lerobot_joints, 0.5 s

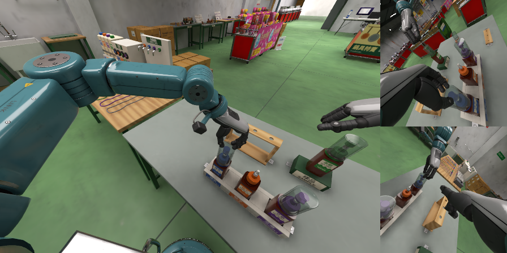R joints 125 78 -100 111 114 -69 -22, 440 -309 1093, 0 0 -100, 58 82 0, 0, tips 65 96 80, 22 54 79, 5 54 83. L joints 106 22 -94 106 93 -50 7, 427 -52 1015, 0 0 -100, -21 98 0, 23, tips 15 -27 125, 24 -65 125, 6 -65 125. Torso joints 284. Base. Head 12 45. Camera 156 18 1342, 70 15 -70, 21 -98 0
{"right_j1.pos": 125.0, "right_j2.pos": 78.4, "right_j3.pos": -99.5, "right_j4.pos": 111.4, "right_j5.pos": 114.3, "right_j6.pos": -68.9, "right_j7.pos": -21.9, "right_grip.pos": 0, "right_thumb_x.pos": 64.7, "right_thumb_y.pos": 95.9, "right_thumb_z.pos": 79.7, "right_index_x.pos": 22.5, "right_index_y.pos": 54.4, "right_index_z.pos": 79.1, "right_middle_x.pos": 5.1, "right_middle_y.pos": 54.3, "right_middle_z.pos": 83.2, "left_j1.pos": 106.4, "left_j2.pos": 21.9, "left_j3.pos": -94.1, "left_j4.pos": 105.7, "left_j5.pos": 92.6, "left_j6.pos": -50.0, "left_j7.pos": 7.3, "left_grip.pos": 24, "left_thumb_x.pos": 15.0, "left_thumb_y.pos": -27.1, "left_thumb_z.pos": 124.7, "left_index_x.pos": 23.8, "left_index_y.pos": -64.8, "left_index_z.pos": 125.2, "left_middle_x.pos": 6.5, "left_middle_y.pos": -64.6, "left_middle_z.pos": 125.1, "t1.pos": 283.7, "forward.pos": 0.0, "left.pos": 0.0, "turn_left.pos": 0.0, "pan.pos": 12.0, "tilt.pos": 44.6}

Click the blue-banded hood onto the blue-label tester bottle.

{"right_j1.pos": 124.9, "right_j2.pos": 78.1, "right_j3.pos": -99.5, "right_j4.pos": 110.9, "right_j5.pos": 114.5, "right_j6.pos": -68.9, "right_j7.pos": -22.0, "right_grip.pos": 0, "right_thumb_x.pos": 64.8, "right_thumb_y.pos": 95.9, "right_thumb_z.pos": 79.6, "right_index_x.pos": 22.5, "right_index_y.pos": 54.4, "right_index_z.pos": 79.2, "right_middle_x.pos": 5.1, "right_middle_y.pos": 54.4, "right_middle_z.pos": 83.3, "left_j1.pos": 104.9, "left_j2.pos": 22.0, "left_j3.pos": -95.3, "left_j4.pos": 105.7, "left_j5.pos": 91.0, "left_j6.pos": -48.9, "left_j7.pos": 7.2, "left_grip.pos": 14, "left_thumb_x.pos": 15.9, "left_thumb_y.pos": -35.0, "left_thumb_z.pos": 122.1, "left_index_x.pos": 23.3, "left_index_y.pos": -61.6, "left_index_z.pos": 124.1, "left_middle_x.pos": 6.5, "left_middle_y.pos": -61.0, "left_middle_z.pos": 123.4, "t1.pos": 282.9, "forward.pos": 0.0, "left.pos": -0.1, "turn_left.pos": 0.0, "pan.pos": 12.0, "tilt.pos": 44.6}
